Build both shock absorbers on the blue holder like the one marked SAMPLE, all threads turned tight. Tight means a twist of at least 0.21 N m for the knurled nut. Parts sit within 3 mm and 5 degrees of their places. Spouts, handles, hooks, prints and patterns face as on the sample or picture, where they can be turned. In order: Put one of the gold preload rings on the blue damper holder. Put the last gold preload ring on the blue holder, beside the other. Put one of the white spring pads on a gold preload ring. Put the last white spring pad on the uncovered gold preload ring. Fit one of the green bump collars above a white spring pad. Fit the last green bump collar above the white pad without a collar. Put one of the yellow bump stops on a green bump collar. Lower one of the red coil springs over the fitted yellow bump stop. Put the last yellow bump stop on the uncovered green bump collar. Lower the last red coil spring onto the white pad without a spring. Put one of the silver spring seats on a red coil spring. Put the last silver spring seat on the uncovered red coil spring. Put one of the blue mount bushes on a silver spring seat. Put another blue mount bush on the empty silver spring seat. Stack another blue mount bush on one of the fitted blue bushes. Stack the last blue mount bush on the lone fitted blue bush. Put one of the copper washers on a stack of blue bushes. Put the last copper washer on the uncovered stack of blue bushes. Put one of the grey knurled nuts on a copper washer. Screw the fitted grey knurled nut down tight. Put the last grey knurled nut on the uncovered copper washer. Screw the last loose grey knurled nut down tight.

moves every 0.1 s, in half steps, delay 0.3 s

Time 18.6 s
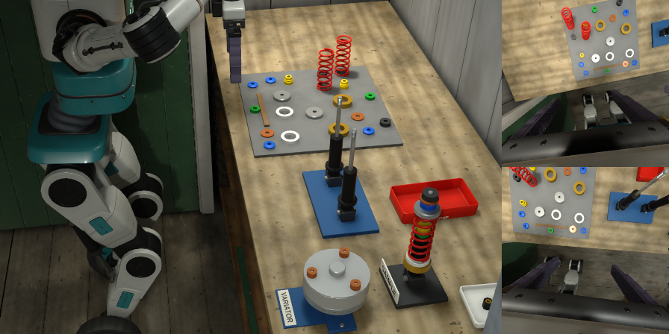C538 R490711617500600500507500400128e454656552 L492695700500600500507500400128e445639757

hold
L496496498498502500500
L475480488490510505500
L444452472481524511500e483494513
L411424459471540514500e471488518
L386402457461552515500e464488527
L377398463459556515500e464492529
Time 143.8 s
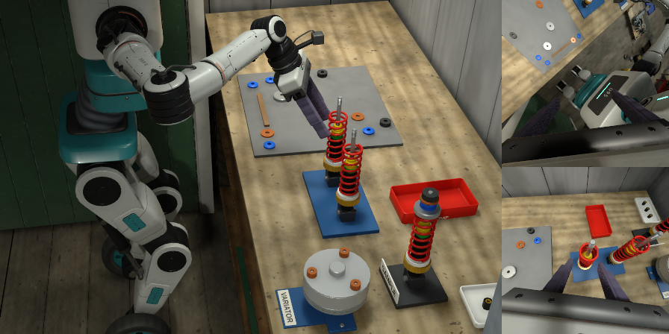C538 R541735589549587492485500401061e461680536 L470664697478591464463458417128e441637771

R512540600498476516500e581456560
R516540602500476516500e580466568
R516538602500474514500
R516538602500474514500
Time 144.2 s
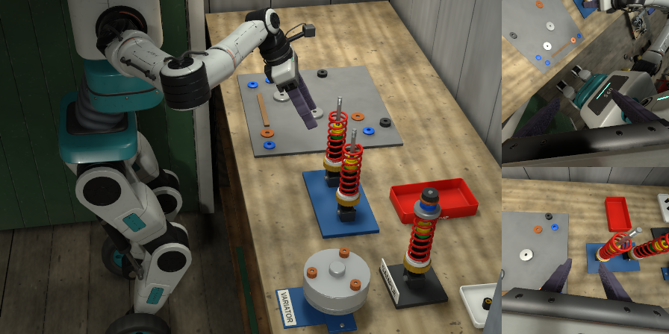C538 R536740607543590497498497400066e469676541 L470664697478591464463458417128e441637771

R516538602500476514500
R516538600500476514500
R516538600500476514500
R514536598500476512500e548512587
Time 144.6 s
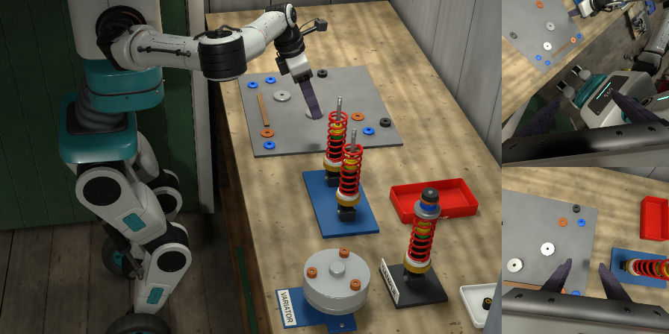C538 R540749629532595502517497401066e486670557 L470664697478591464463459417128e441637771

R514534590500476512500e540516585
R512534578500480510500e532522577
R509538556500486506500
R505540532500492502500
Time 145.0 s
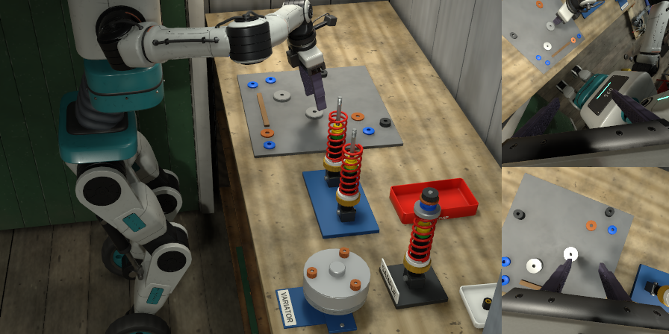C538 R543757651521598506534498406066e499672577 L470664697478591464463459417128e441637771

R502534512
R500522502
R500510498
hold
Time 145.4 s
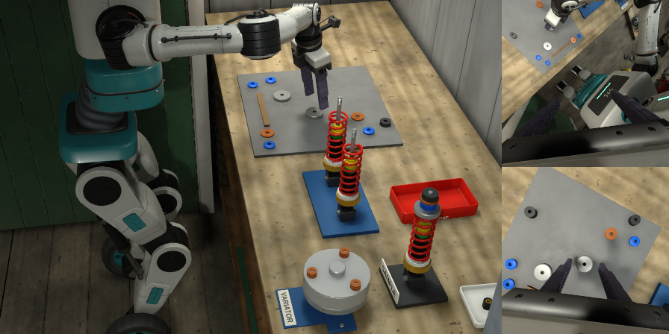C538 R544765661516599507543500410066e504678590 L470664697478591464463458417128e441637771

hold
hold
R500508500
R500518500500500502500
R500526500
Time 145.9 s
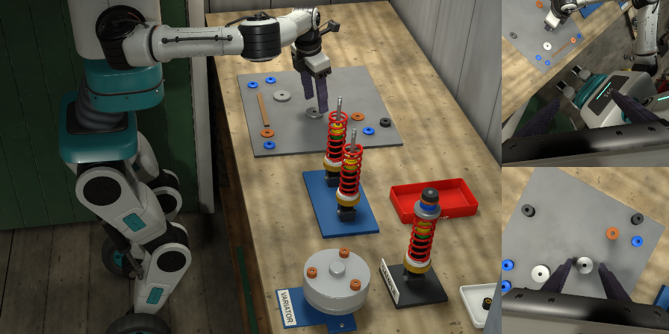C538 R544767661516598507543500410066e505679590 L470664697478591464463458417128e441637771

R500526502
R500522500
R500514500
hold
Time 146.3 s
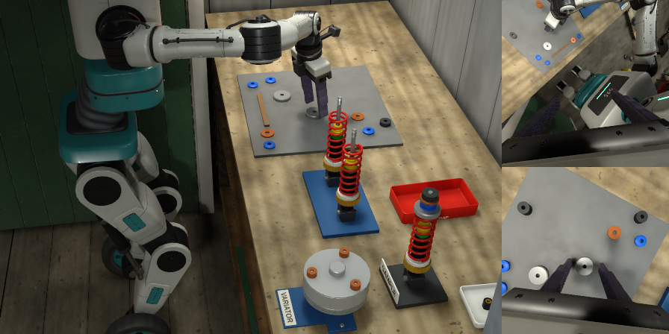C538 R544771661515599507543500410066e505681591 L470664697478591464463458417128e441637771

R500502500
R500500500500500500460
R500500500500500500460
R500500500500500500460
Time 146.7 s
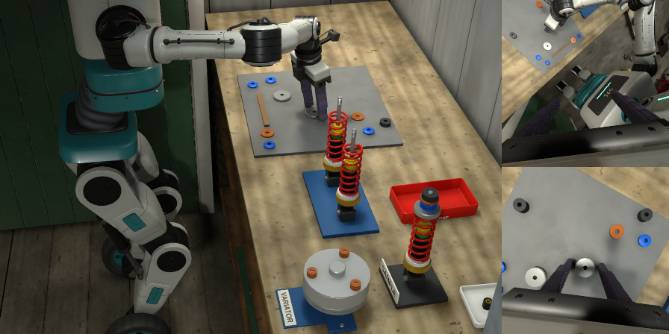C538 R544774661515599507543500410066e505683591 L470664697478591464463458417128e441637771

hold
R500500500500500500460
R500500500500500500490
R500500500500500500490
R500500500500500500490
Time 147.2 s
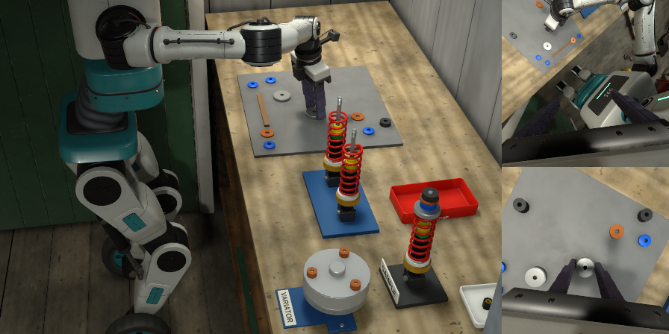C538 R544774661515599507543500410049e505683591 L470664697478591464463458417128e441637771

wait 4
R500488498
R500474496
R502452484500506500500
R503436468500512500500
R505426450500518500500
R506424434500522500500e475456449
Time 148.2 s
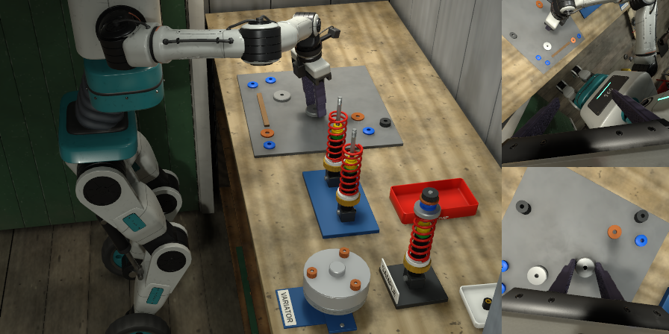C538 R544772661515599507543500410049e505682591 L470664697478591464463458417128e441637771

R506422428500526500500
R508422428500526502500
R508422430500524502500
R508422430498524500500
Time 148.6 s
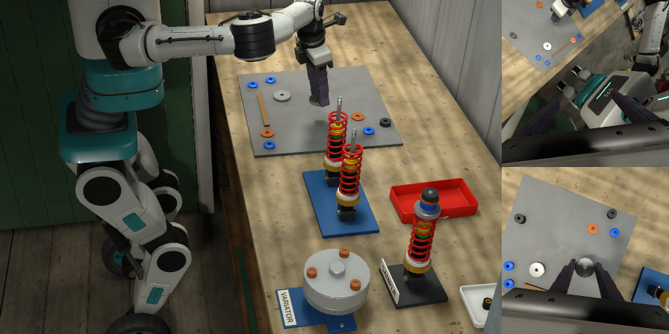C538 R546756651517598506531500405049e501673581 L470664697478591464463458417128e441637771

R506422428498526500500
R506422428500526500500
R508422428500526500500
R508422430498526502500e471472477
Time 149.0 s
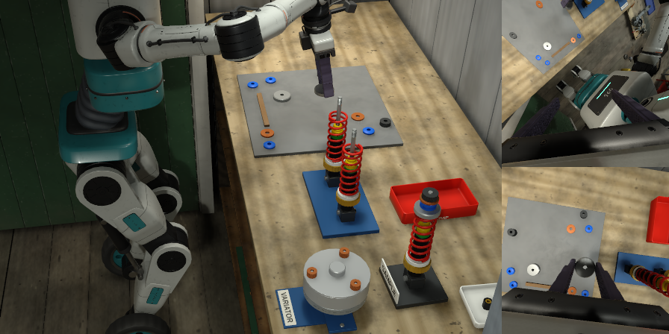C538 R547739635517598503513500401049e494667571 L470664697478591464463458417128e441637771

R508422430498524502500
R508424426498524500500
R508434418500522500500
R508446412500520500500
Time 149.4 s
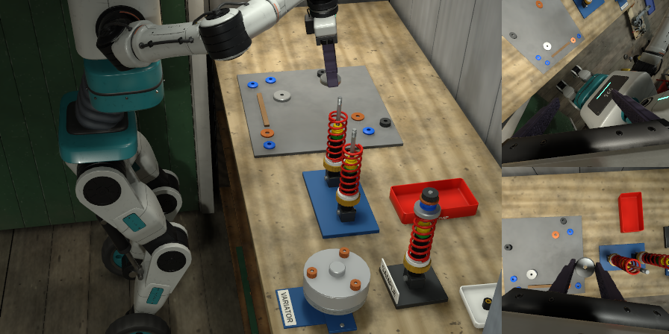C538 R549720618517599499491500400049e488662563 L470664697478591464463458417128e441637771

R508462406498518500500
R510474400498514500500e475502473
R511486396498510500500e475504473
R511494394498508500500
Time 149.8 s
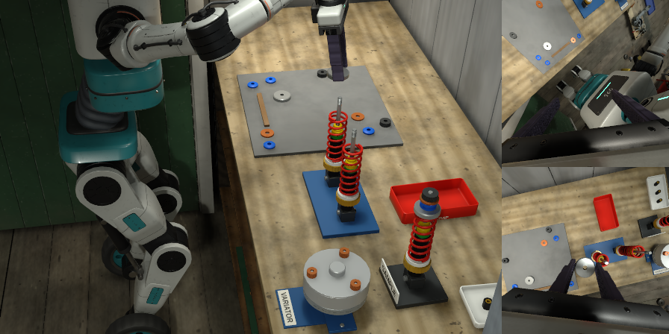C538 R550707599516599496475501403049e482659558 L470664697478591464463458417128e441637771

R511498396498508500500
R510498398500508500500
R508500408500508498500
R508506422498506498500
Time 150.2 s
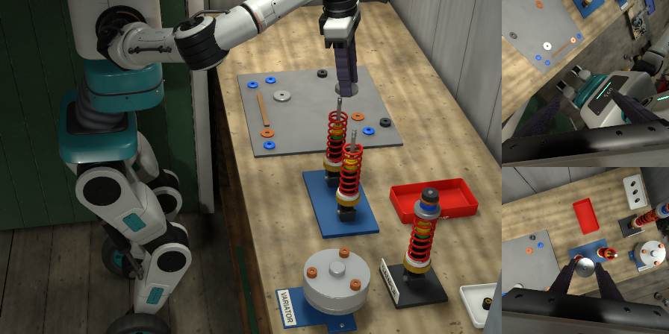C538 R553704577516599495468500405049e477661553 L470664697478591464463458417128e441637771

R505520448
R503532472498502500500
R502530488
R500520496
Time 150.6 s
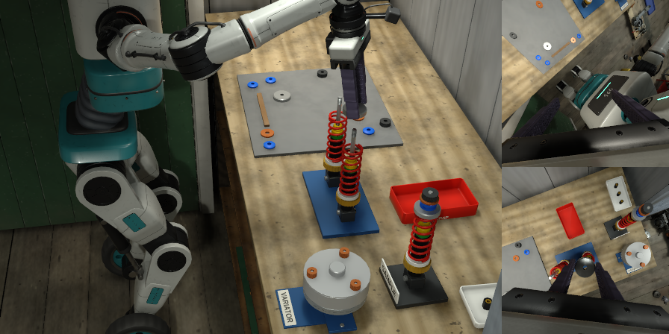C538 R554705558516599494463501407049e474664549 L470664697478591464463458417128e441637771

R500510500
hold
R500500502
hold
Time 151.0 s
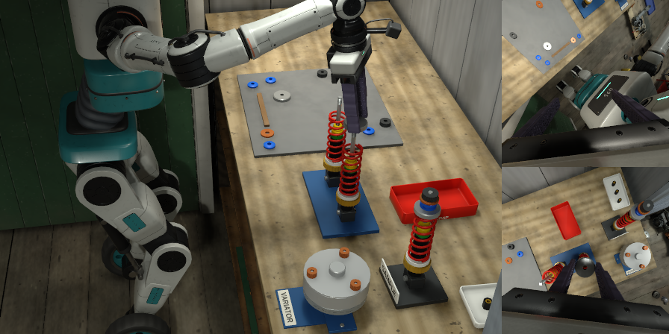C538 R554710556516598493462500407049e473667547 L470664697478591464463458417128e441637771

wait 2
R500506500
R500512500
R500518500
R500522500
R500532500
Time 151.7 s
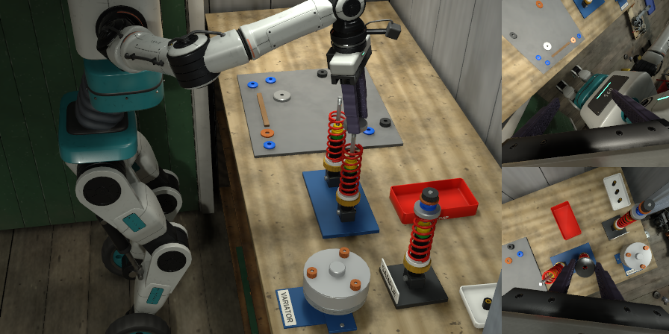C538 R554711556516598493463500407049e473667547 L470664697478591464463458417128e441637771

R500540500e492508492
R500540500
R500532500
R500524500
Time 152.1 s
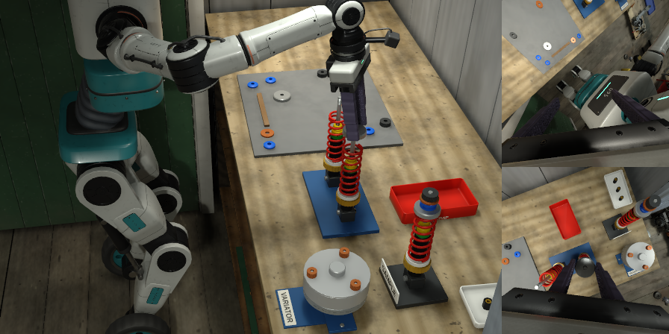C538 R554716556516598493462500407049e473670545 L470664697478591464463458417128e441637771

R500516500
R500508500
hold
R500502500
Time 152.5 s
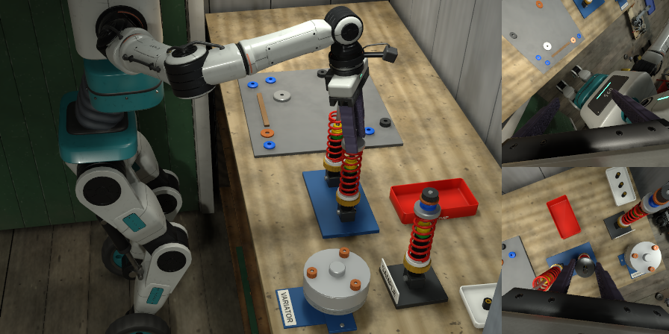C538 R554723556516598493462500407049e472671544 L470664697478591464463458417128e441637771

hold
R500502500500500500517
hold
hold
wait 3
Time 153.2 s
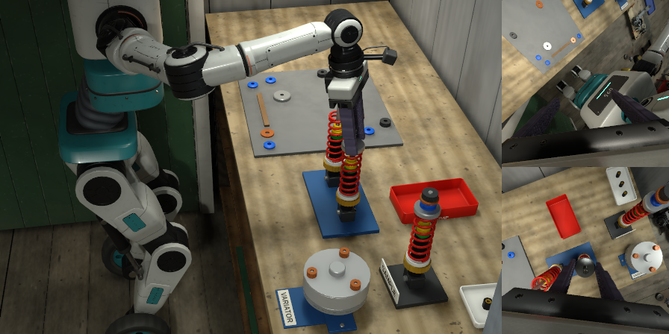C538 R554724556516598493462500407049e471672544 L470664697478591464463458417128e441637771

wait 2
R488496506
R474492511
R451488525500498500500
R433490540500494500500
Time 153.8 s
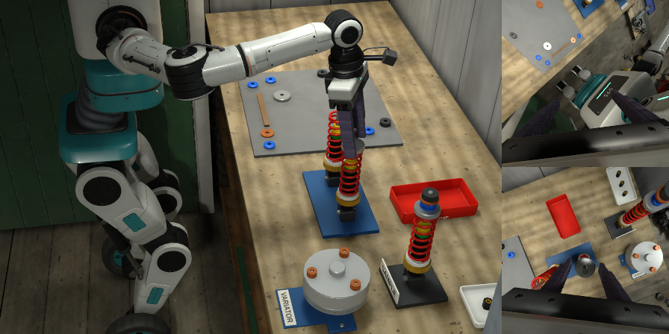C538 R554725556516598493462500407066e471672544 L470664697478591464463458417128e441637771

R429498560500488500500
R430510576502482502500
R434518584502478502500
R440522591500476502500
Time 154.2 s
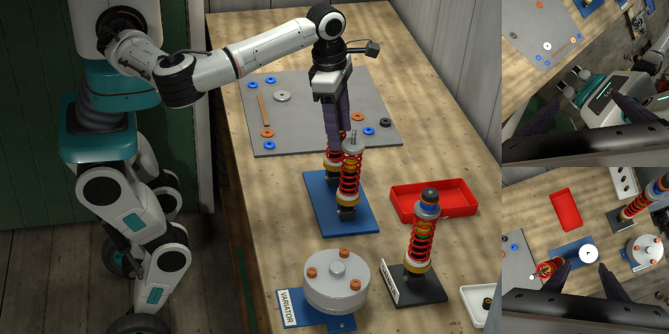C538 R545723561517598493464500407066e465674539 L470664697478591464463458417128e441637771

R452526597500474502500e508490506
R464530601502474502500e520478514
R477532603502474502500e535478523
R487536606502474502500e549476533
